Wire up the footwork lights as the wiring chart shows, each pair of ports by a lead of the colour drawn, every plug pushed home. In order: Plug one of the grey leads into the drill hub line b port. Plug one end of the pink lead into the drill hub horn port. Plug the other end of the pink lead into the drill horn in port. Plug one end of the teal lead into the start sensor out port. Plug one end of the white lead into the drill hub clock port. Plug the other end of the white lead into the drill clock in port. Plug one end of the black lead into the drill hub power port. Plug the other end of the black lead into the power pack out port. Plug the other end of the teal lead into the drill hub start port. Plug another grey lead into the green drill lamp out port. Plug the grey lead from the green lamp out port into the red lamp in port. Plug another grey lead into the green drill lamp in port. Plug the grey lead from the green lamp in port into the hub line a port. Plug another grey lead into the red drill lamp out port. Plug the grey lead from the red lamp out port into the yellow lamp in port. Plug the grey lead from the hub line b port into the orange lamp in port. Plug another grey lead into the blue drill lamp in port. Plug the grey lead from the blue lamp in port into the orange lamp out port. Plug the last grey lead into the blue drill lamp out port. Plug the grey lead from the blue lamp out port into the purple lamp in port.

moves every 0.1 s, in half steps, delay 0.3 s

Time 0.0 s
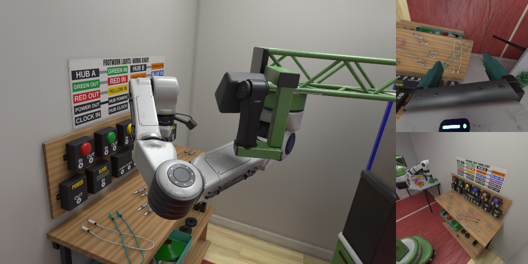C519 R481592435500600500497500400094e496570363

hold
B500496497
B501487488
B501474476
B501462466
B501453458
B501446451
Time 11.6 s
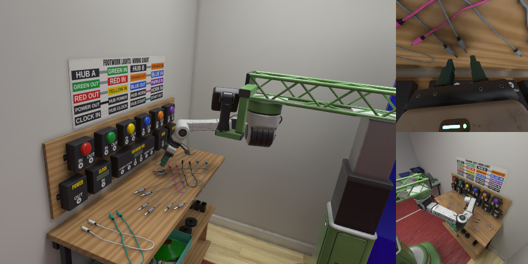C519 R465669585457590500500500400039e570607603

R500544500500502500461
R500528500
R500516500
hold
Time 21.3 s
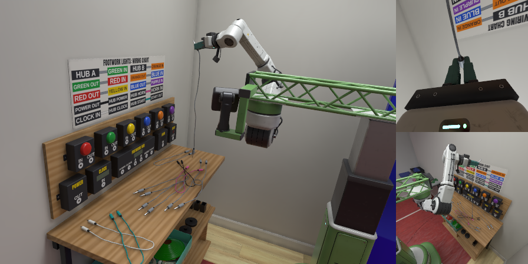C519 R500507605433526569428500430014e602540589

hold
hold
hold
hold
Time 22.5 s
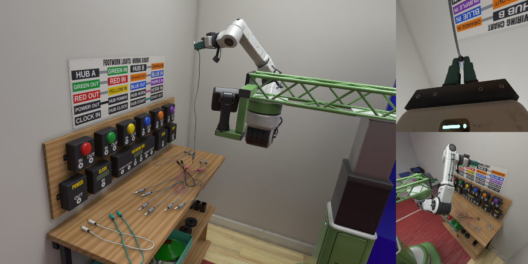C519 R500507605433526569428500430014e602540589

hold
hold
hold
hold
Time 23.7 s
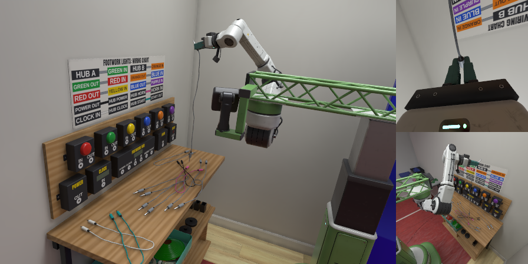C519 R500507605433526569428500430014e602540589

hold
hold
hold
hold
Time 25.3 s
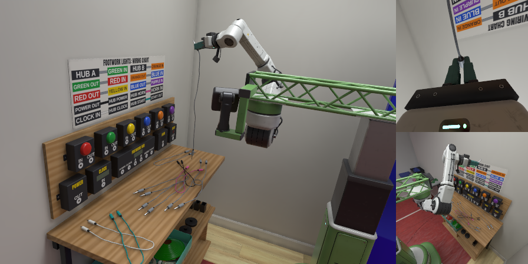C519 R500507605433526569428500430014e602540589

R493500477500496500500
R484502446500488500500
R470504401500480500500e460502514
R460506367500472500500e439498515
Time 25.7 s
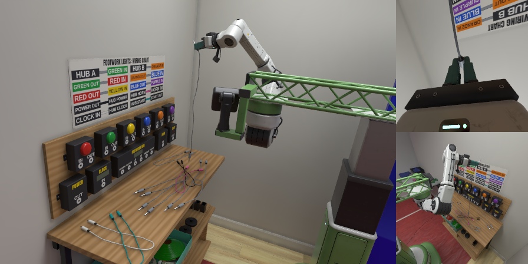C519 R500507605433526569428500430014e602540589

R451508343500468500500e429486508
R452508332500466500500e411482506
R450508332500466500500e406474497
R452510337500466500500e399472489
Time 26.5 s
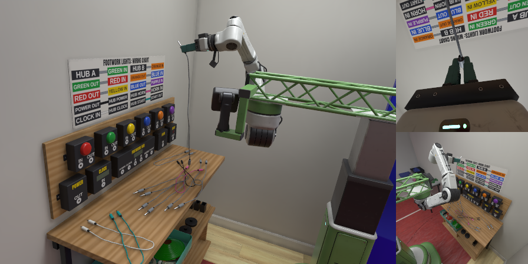C519 R484509552412525540459500409014e576534589

R461506350500470500500e354502434
R460506349500470500500e365502421
R461508350500470500500e383504417
R462510353499470502500e391514414
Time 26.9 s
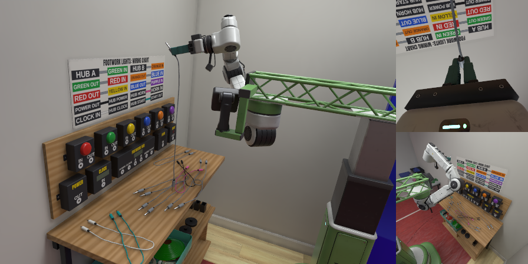C519 R476511521405526519481500402014e545533582

R464514358499470502500e409514418
R471532386500474500500e436518440
R483552421500480500500e459524469
R492576467e472540502
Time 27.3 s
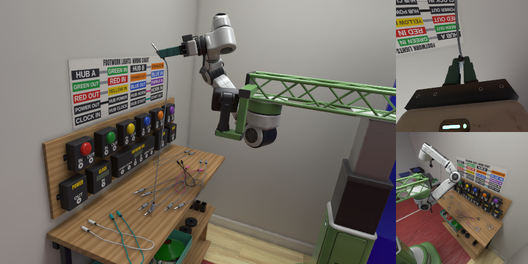C519 R468513490403526498502500400014e519534565

R500594504502496496500e484546523
R504610533502502486500e493550537
R505620549503506475500e508542544
R504626562504510464500e510544547
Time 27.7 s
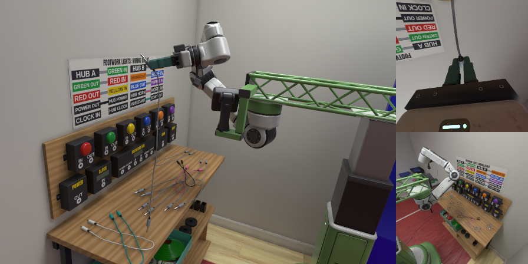C519 R463523472404526485515500401014e509539557

R503630572505512458500e509554546
R504632575505514453500e519546552
R505632576503514453500e530540552
R508628575502514454500e531542551
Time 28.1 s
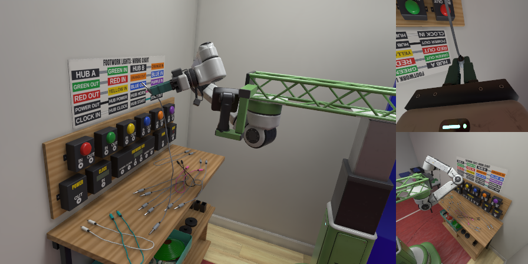C519 R464544479408537488513500401014e509549566

R506630574500512453500e537540551
R508626575500512458500e539546552
R510618580500514464500
R512608586499514475500
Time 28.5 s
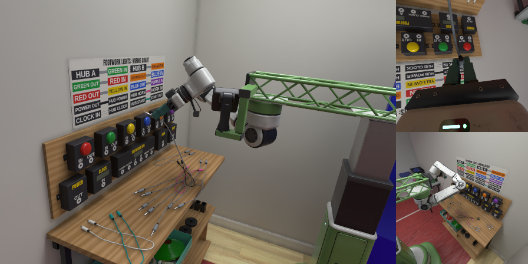C519 R465576497426568498502500400014e514559577

R511600592499516484500
R512594595500516491500
R514592596498516495500e578576549
R513590597500516496500e581576544
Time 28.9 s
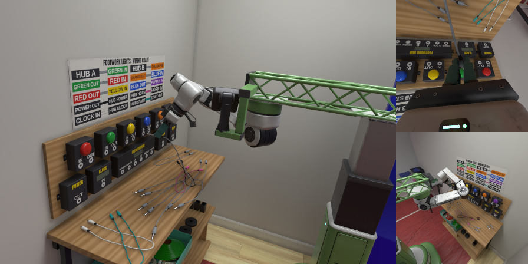C519 R467601513446584504493500400014e523570588

R513590597500516496500
R511590596500516496500
R513590597498516495500
R511588596498514495500
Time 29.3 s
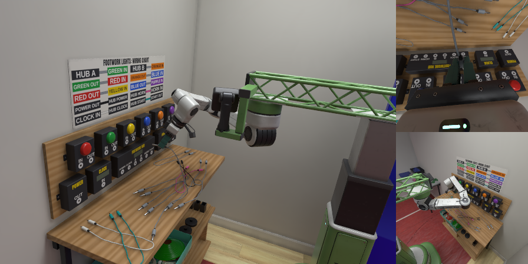C519 R469621534451587509481500402014e539586598

R506586594500514496500e568556506
R484580583500512496500
R458570573499510497500
R432556558
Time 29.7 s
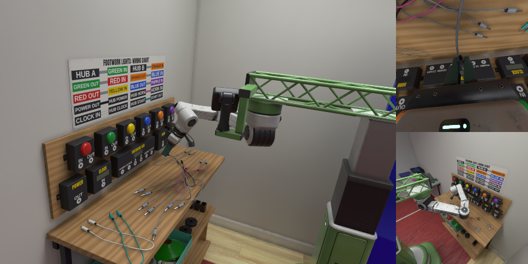C519 R471640554456589513471499404014e557598603

R416546546
R420536532e446520483
R435524524
R457512515
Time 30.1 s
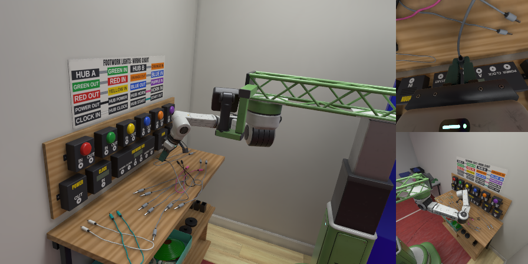C519 R463655570459590515464500407014e559606602

R474504508
R488500501
hold
hold
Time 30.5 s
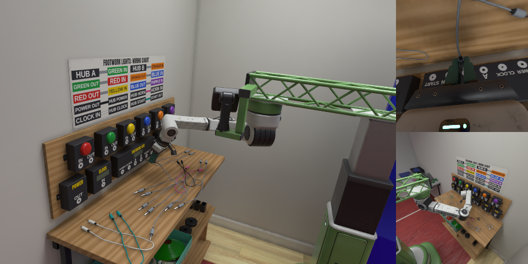C519 R450661575459590516464500407014e550609599

R500500500
hold
R499500502
R496498503
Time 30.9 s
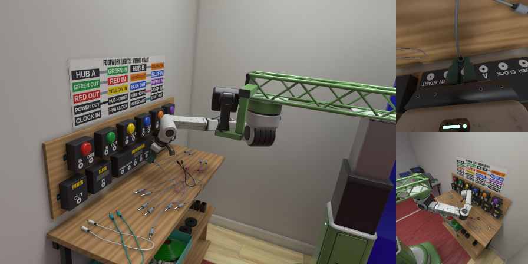C519 R448661575458590516464500407014e549609599

R494498504501500503500
R489500504
R489500504
R487500505
R487498505502500501500
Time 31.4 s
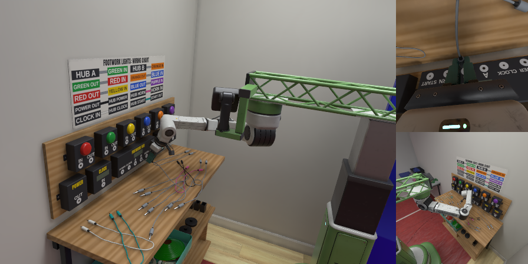C519 R447661576458589516464500407014e549609599

R484498506
R481498507
R480498508
R478498509
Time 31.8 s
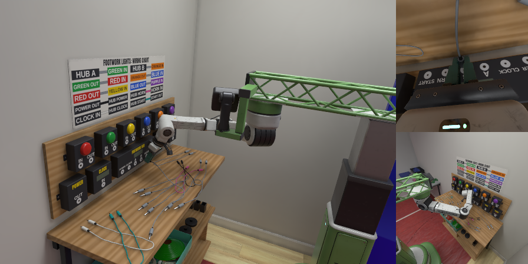C519 R445661577457589516464500407014e547609598

R475500510
R475498510
R474498512
R480498508
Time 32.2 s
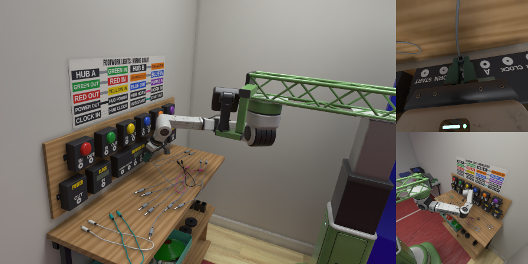C519 R442661578458589517464500407014e544608597

hold
hold
hold
R494498504502500505516
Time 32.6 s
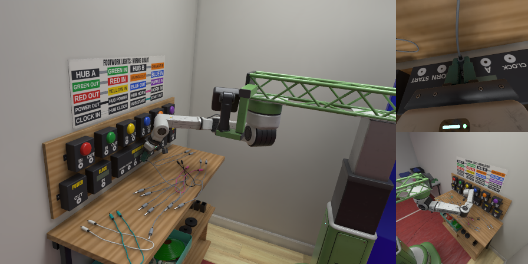C519 R439662579459590516464500407014e541608596

R496498503
R497498501
hold
hold
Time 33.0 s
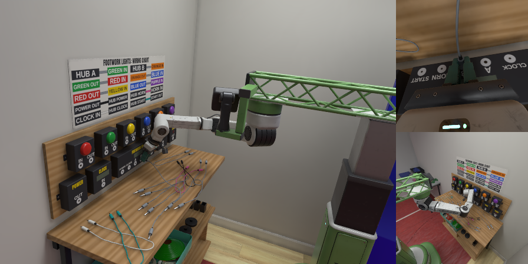C519 R439662579458589516464500407014e542608596

hold
R502498501
hold
hold
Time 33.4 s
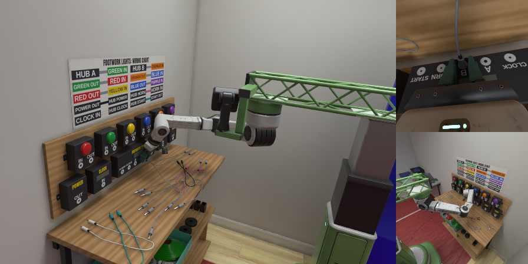C519 R438661579457589517464500407030e542608597

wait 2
R506492496
R514482494e507498503
R532470489e520492510
R549462481e535488515
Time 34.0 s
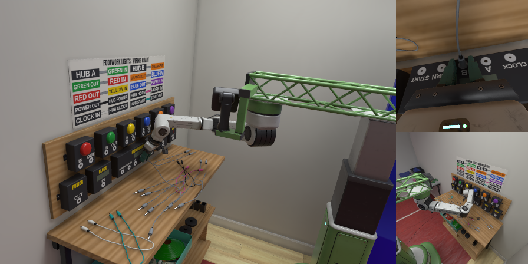C519 R439661579457589517464500407030e542608597

R572458475500502500500e550482520
R587462476498504499500e561484521
R591476495498510499500e569492518
R589490523499520497500e573496515
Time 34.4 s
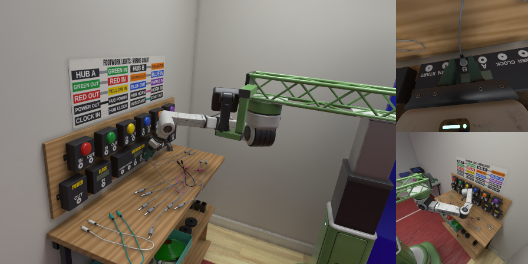C519 R447655576457588517464500407030e547606599

R580508559499532497500e571502510
R570520589499540497500e573510506
R562528606497544496500e568516502
R560530611497546496500e558514499
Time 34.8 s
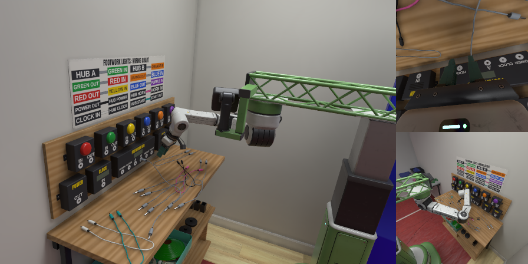C519 R463650576458589520457500410030e561604603

R552536614499546497500e544516497
R543542614498544499503e531518495
R532544609498542499500e516518494
R526544597499538497500e504518495
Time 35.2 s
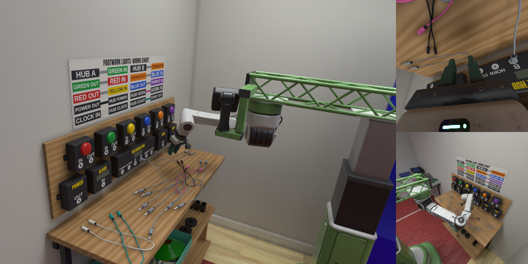C519 R476656597467590530432500427030e575607603

R518534573501530498500
R512522548500518500500
R506508525500508500500
hold
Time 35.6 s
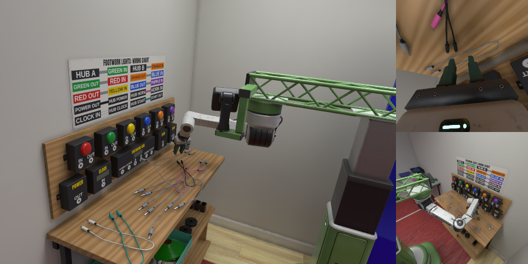C519 R484666621480591537412500453033e579610602

hold
R498500499502500501500
hold
hold
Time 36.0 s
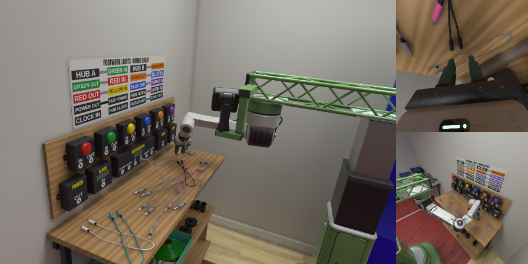C519 R485668626482591538409500458033e579611602

R501498498
hold
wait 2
R500500500500500500481
hold
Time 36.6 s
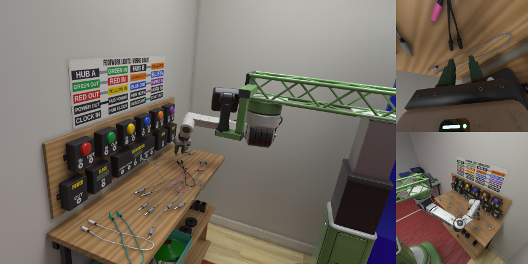C519 R485668626482590539409500458033e579611602

hold
hold
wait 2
R500506500
R500518500500502500500
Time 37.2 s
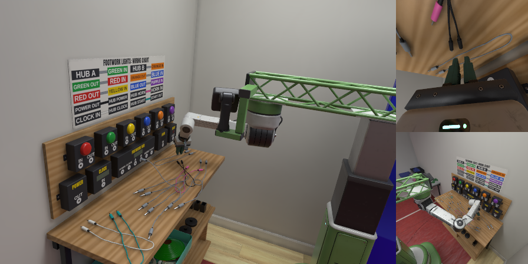C519 R485668626482590539409500458014e579611602

R500536500
R498554499500502500500
R498562499
R499554497e497534488
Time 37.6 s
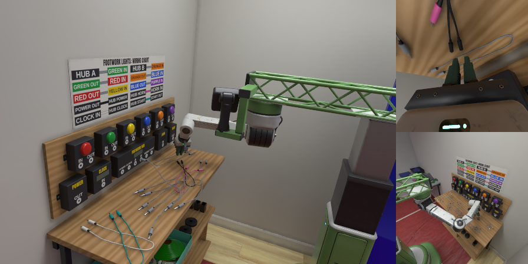C519 R485670626482590539409500459014e579612602

R500538500
R502522501
R500510500
hold
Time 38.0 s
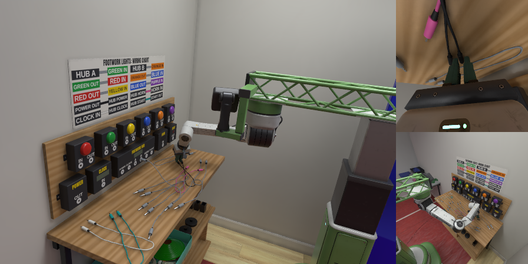C519 R485682626483591539409500459014e578618600

hold
R500500500500500500486
hold
hold
hold
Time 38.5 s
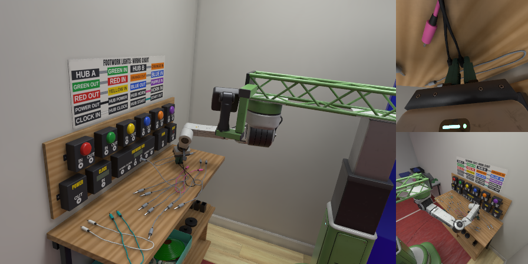C519 R485684626483590539409500459014e577620599

hold
hold
hold
hold
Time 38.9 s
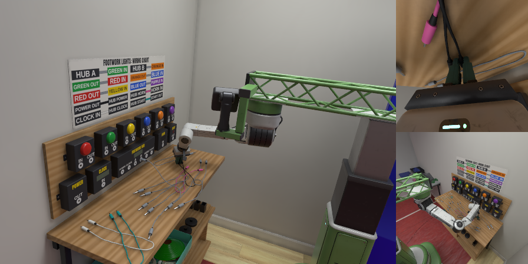C519 R485684626483590539409500459011e577620599

R500484500
R500466500
R502440501
R502420501
R501404498e502456514
R500398496
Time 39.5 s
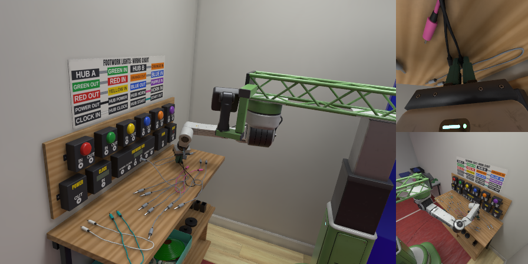C519 R485681626482590539409500459011e578618600

R502396486502498501500
R505394471504494502500
R508396451504490502500e512450508
R510394438505486503500e513452506
